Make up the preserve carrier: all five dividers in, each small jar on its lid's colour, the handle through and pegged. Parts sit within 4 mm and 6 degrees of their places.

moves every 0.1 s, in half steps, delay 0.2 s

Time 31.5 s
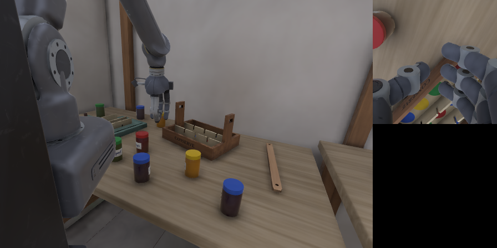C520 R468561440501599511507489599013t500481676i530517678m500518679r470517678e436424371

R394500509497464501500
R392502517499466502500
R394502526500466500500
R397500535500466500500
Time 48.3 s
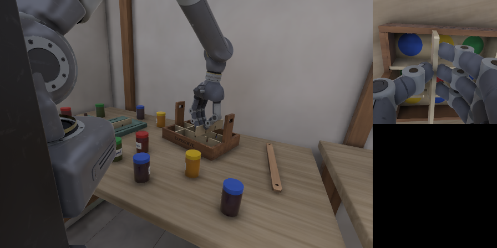C520 R522563428490600503427491568000t500487676i530510678m500510677r470510678e469434375

hold
hold
hold
R499506502
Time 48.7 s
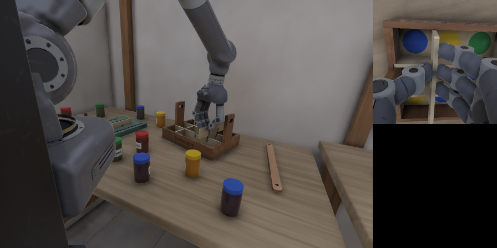C520 R524564428491600503428491569000t500487676i530510678m500510677r470510678e470435376

R499510502499500502500
R499512502
R501510503
R501510503
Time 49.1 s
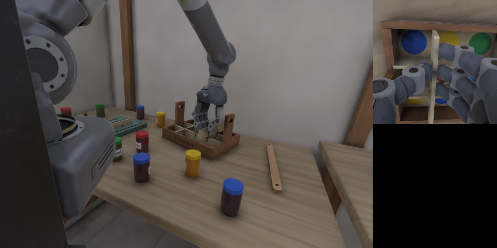C520 R523566428490600503428491569000t500487676i530510678m500510677r470510678e471435377

R502514501501500498500
R500524500502500497500
R498532499504500498500
R498534499504500498500
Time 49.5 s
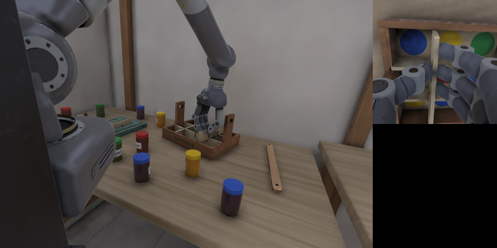C520 R524569429491600503428492569000t500487676i530510678m500510677r470510678e472437378

R499534497
R498528499501500498500
R500518500
R500508500
